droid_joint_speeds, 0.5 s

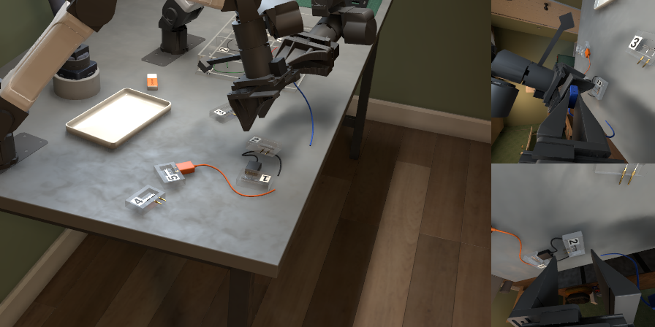R joints 40 40 63 61 104 39, 432 -2 62, 35 -2 -94, 1 100 -1, 60. L joints 6 33 90 46 15 11, 421 91 128, -6 -97 -25, 3 25 -97, 12. Camera 948 -1091 746, -36 75 -55, 88 47 5

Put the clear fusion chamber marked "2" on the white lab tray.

[0.03, 0.11, 0.00, -0.03, 0.07, 0.00, 0.20, 0.00, 0.00, 0.00, 0.00, 0.00, 0.00, 0.98]
